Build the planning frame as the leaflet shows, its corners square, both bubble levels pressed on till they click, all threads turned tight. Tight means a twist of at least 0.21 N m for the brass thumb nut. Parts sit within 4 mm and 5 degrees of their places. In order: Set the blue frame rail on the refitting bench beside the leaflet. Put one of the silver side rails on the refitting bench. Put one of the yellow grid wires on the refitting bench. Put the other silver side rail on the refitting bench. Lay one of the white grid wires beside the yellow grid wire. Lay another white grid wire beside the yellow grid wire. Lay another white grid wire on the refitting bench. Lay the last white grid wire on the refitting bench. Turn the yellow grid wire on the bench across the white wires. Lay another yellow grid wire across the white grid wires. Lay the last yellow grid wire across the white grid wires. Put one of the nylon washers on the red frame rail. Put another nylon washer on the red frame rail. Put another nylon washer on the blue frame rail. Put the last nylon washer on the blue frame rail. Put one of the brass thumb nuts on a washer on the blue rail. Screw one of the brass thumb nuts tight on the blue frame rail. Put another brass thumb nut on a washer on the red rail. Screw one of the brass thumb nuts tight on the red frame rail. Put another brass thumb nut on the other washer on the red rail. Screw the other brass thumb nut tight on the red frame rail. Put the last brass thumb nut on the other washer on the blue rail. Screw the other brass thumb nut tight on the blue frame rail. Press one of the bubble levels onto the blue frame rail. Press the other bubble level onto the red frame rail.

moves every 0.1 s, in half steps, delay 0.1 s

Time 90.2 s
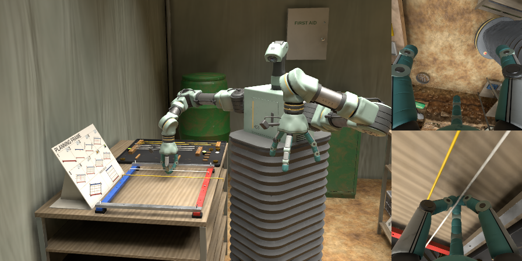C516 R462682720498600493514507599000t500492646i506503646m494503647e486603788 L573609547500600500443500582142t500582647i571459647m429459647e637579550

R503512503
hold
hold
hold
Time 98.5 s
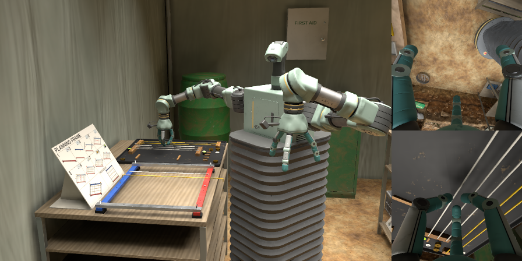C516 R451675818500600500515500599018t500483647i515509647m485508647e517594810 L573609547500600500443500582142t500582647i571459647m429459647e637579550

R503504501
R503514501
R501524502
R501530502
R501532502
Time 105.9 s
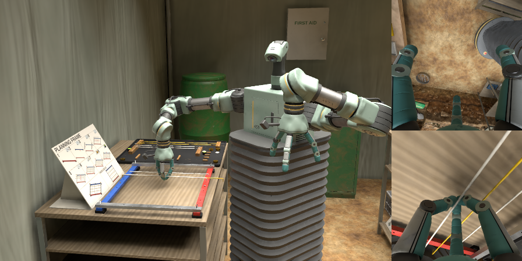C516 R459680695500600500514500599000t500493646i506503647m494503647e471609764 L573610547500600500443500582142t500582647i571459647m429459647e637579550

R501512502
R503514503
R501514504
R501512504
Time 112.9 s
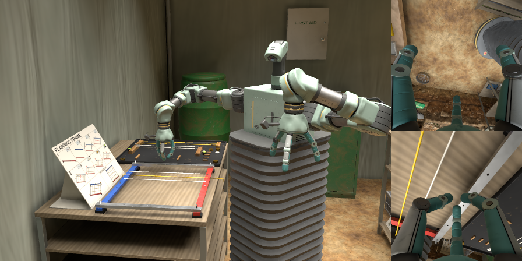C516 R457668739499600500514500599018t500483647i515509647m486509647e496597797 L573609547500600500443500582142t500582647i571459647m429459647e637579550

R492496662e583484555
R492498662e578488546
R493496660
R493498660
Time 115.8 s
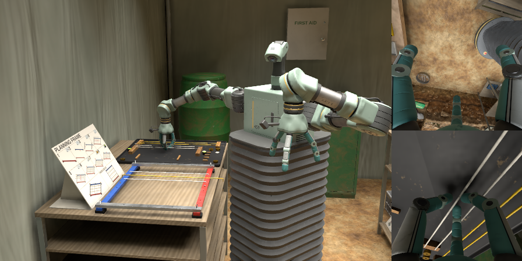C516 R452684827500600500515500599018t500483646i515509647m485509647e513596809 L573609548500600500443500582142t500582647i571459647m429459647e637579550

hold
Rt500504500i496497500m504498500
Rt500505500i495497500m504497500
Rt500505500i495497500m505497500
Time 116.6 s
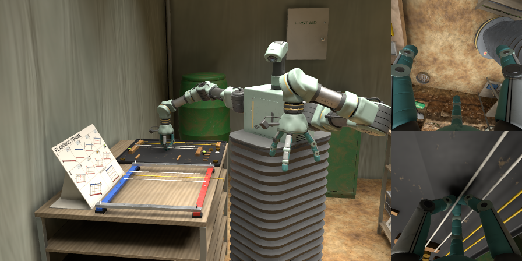C516 R452685827500600500515500599002t500491647i508504647m492505647e513597808 L573609548500600500443500582142t500582647i571459647m429459647e637579550

Rt500502499i498499499m502499499
Rt500505497i494497495m505497495
Rt500508496i492496494m507496494
Rt500507497
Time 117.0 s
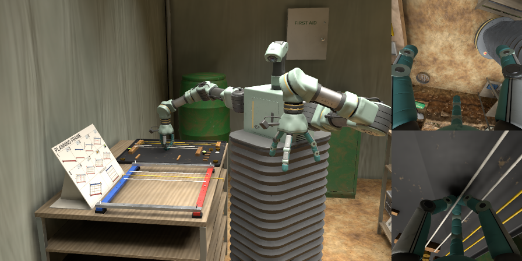C516 R452685827500600500515500599000t500492646i506503646m493504646e513597808 L573609548500600500443500582142t500582647i571459647m429459647e637579550

R502490499
R502484499m507496497
R502470499
R502458499
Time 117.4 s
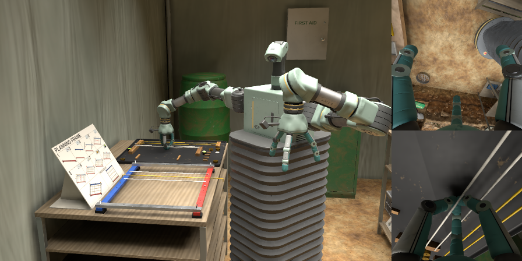C516 R452684827500600500515500599000t500493646i506503646m493503646e513596808 L573609548500600500443500582142t500582647i571459647m429459647e637579550

R502442499
R503432501
R504428501e520484508
R502434499e519490506
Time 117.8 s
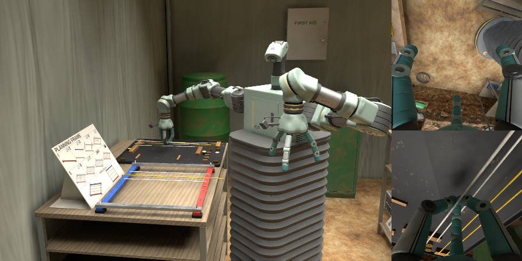C516 R452675827500600500515500599000t500493646i506503646m494503646e516594810 L573609548500600500443500582142t500582647i571459647m429459647e637579550

R502452499e514494504
hold
hold
hold
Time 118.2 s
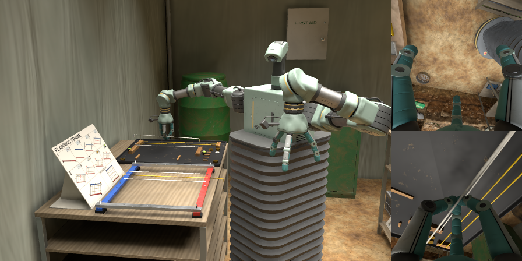C516 R452668827500600500515500599000t500493646i506503646m494503646e518593811 L573609547500600500443500582142t500582647i571459647m429459647e637579550

hold
hold
hold
R503498497
hold
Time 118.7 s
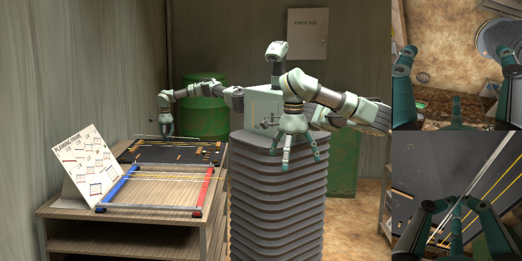C516 R452668827500600500515500599000t500493646i506503646m494503646e518593811 L573609548500600500443500582142t500582647i571459647m429459647e637579550

hold
hold
hold
R504490480
R505486456
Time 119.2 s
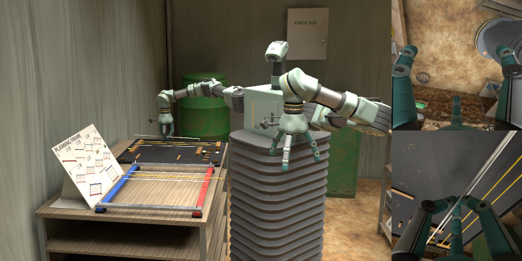C516 R452668827500600500515500599000t500493646i506503646m494503646e518593811 L573609548500600500443500582142t500582647i571459647m429459647e637579550

R506482420
R507484391
R506488363
R507492346e491502497
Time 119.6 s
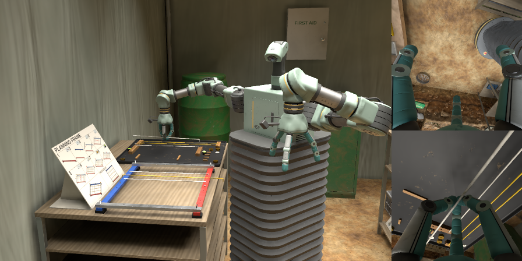C516 R452667814500600500515500599000t500493646i506503646m494503646e520591811 L573609548500600500443500582142t500582647i571459647m429459647e637579550

R506496338497498499500e476510491
R507496334e466514486
R507498334e453514479
R507496334e443518474
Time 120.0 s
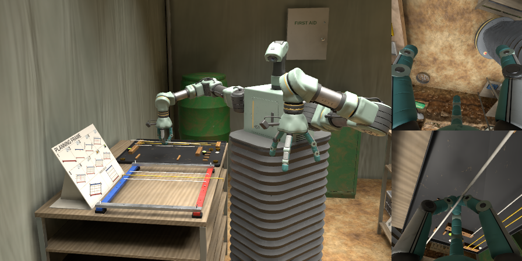C516 R453666788501600500514500599000t500493646i506503646m494503646e518592811 L573609547500600500443500582142t500582647i571459647m429459647e637579550

R510496335
R510496335
R510498335499500498500
R507498334
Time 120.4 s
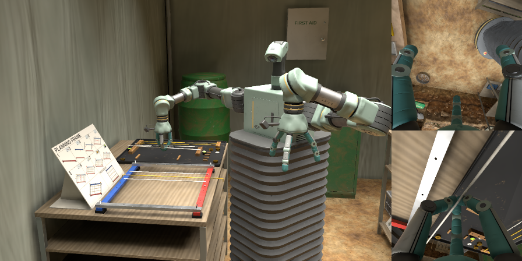C516 R453666761501600500514500599000t500493646i506503646m494503646e509594806 L573609547500600500443500582142t500582647i571459647m429459647e637579550

R507498334
R505496334
R508496336
R508496336
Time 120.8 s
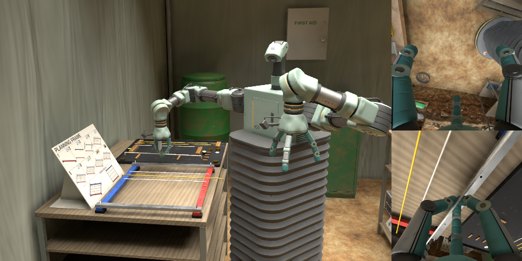C516 R454666734502600500514500599000t500493646i506503646m494503646e493598795 L573609547500600500443500582142t500582647i571459647m429459647e637579550

R508496336
R508498336497498499500
R508498336e418518358
R508498336
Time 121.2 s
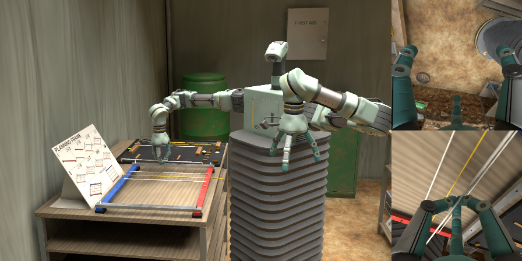C516 R454666708502600500514500599000t500493646i506503646m494503646e478602777 L573609547500600500443500582142t500582647i571459647m429459647e637579550

R509500339
R508506348
R506520370500500500500
R505536398
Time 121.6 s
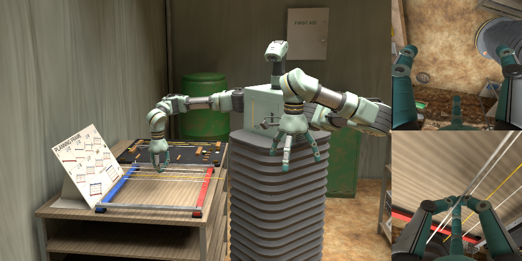C516 R455667682503600499513500599000t500493646i506503646m494503646e467605754 L573610547500600500443500582142t500582647i571459647m429459647e637578550

R506552433
R505560463
R501554485
R501542496
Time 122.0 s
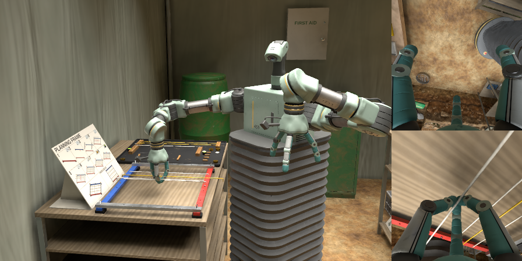C516 R456675670503600500513500599000t500493646i506503646m494503646e464609741 L573610547500600500443500582142t500582647i571459647m429459647e637579550

R500524500
hold
hold
hold
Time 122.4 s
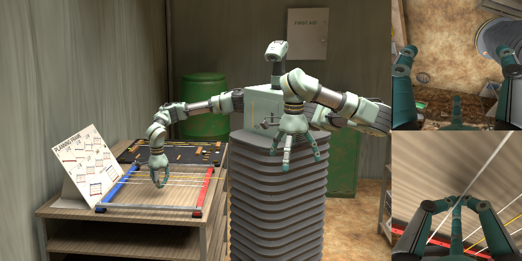C516 R455680670503600500513500599000t500493646i506503646m494503646e465613739 L573610547500600500443500582142t500582647i571459647m429459647e637579550

hold
hold
hold
R500496506
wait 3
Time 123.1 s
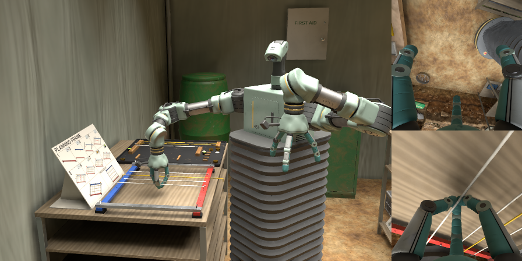C516 R455680670503600499513500599000t500493646i506503646m494503646e465613740 L573610547500600500443500582142t500582647i571459647m429459647e637579550

hold
R501500502494500500500
R499500504487500500500
R499500504483500499500
R498500507483500499500
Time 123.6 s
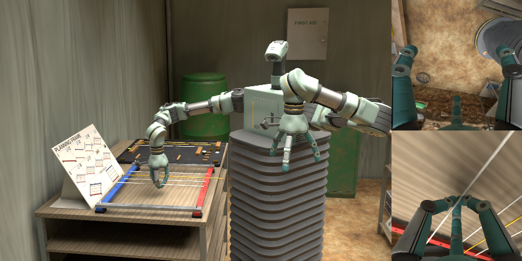C516 R455680670503600496513504599000t500493646i506503646m494503646e465613741 L573610547500600500443500582142t500582647i571459647m429459647e637579550

R499500504487500500500
hold
R501498502496500501500
hold
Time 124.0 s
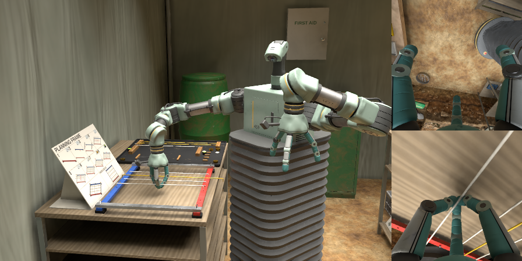C516 R455680671503599489513510599000t500493646i506503646m494503646e467615746 L573609547500600500443500582142t500582647i571459647m429459647e637579550

hold
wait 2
R503500501
R503502501500498500500
R503506501
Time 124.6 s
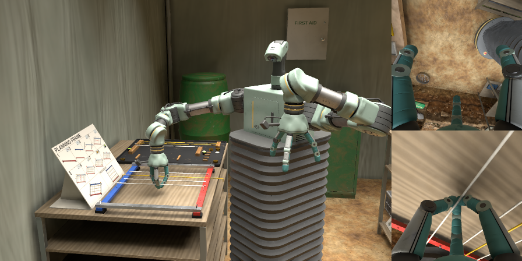C516 R455680670502599489513511599000t500493646i506503646m494503646e467615746 L573610547500600500443500582142t500582647i571459647m429459647e637579550

R501510504
R501512504
R501514504501500502500
R501514504
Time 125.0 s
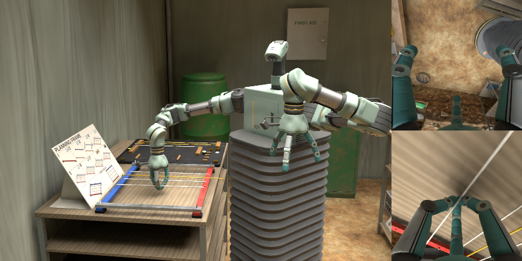C516 R455682670502599489512511599000t500493646i506503646m494503646e467616746 L573610547500600500443500582142t500582647i571459647m429459647e637579550

R501512504
R501510504
hold
R501502502m507496496
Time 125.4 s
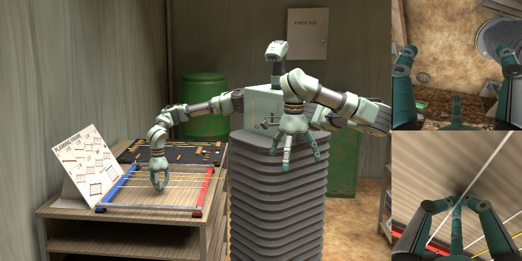C516 R455685671502599489512511599000t500493646i506503646m494503646e467617746 L573610547500600500443500582142t500582647i571459647m429459647e637579550

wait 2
R503498501
hold
R503492501
R501486502t500503499i496498498m503498498
R501478502
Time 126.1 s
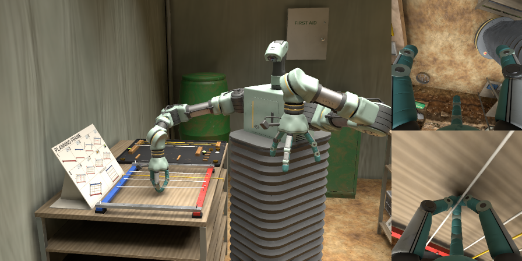C516 R455685671502599489512511599000t500493646i506504646m494503646e467617746 L573610547500600500443500582142t500582647i571459647m429459647e637579550

R501474502m504498498
R501474502t500505498i494496497m506497497
R501476502t500506497i492495496m508496496
hold
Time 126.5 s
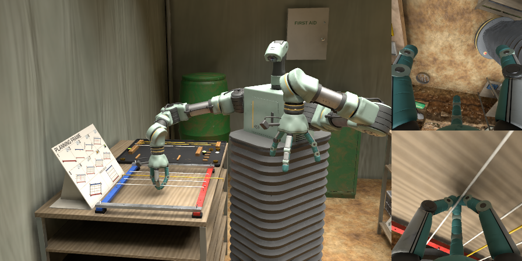C516 R455681671502599489512511599000t500493647i506504646m493504646e467616746 L573610547500600500443500582142t500582647i571459647m429459647e637579550

R501488502
Rt500506497
hold
hold
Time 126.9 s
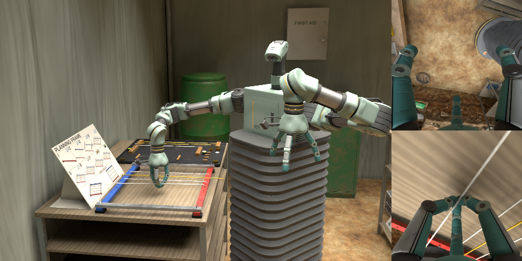C516 R455680671502599489512511599000t500493646i506503647m494504646e467615746 L573610547500600500443500582142t500582647i571459647m429459647e637579550

hold
R503500501
R503500501500502500500
R503502501501504502500
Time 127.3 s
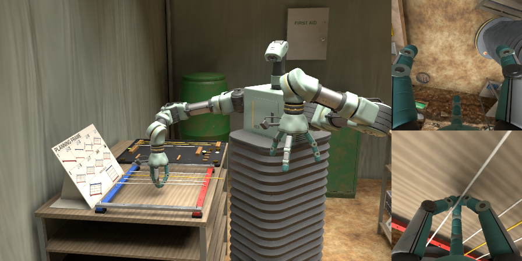C516 R455680671502599489512511599000t500493646i506503647m494504646e467614746 L573610547500600500443500582142t500582647i571459647m429459647e637579550

R502500499
hold
hold
R503498501
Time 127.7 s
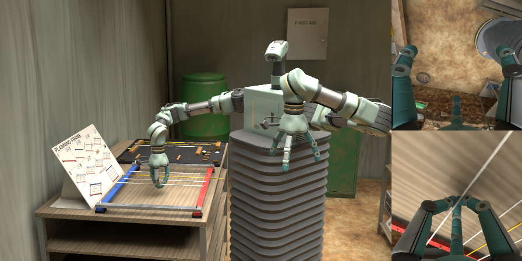C516 R455680670501599489514510598000t500493646i506503647m494504646e467615746 L573610547500600500443500582142t500582647i571459647m429459647e637579550

hold
hold
hold
R501498502
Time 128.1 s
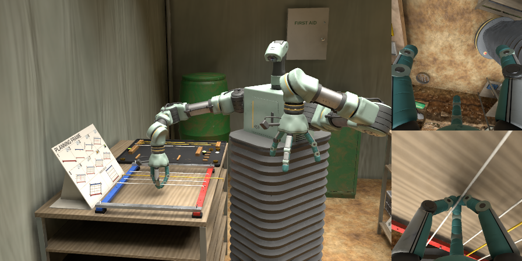C516 R455680670501599489514510598000t500493646i506503647m494504646e467615746 L573610547500600500443500582142t500582647i571459647m429459647e637579550

R501500502
R501504502499500503500
R501506502
R501510502
R501512504
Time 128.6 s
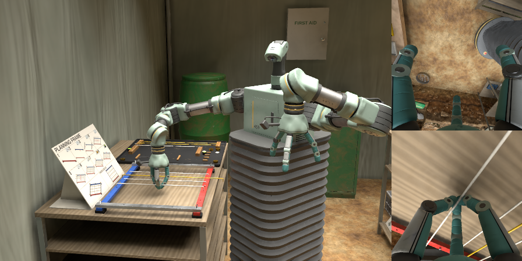C516 R455681670500599489514511598000t500493646i506503647m494504646e467615746 L573610547500600500443500582142t500582647i571459647m429459647e637579550

R501514504
R501514504
R501512502
R501510502
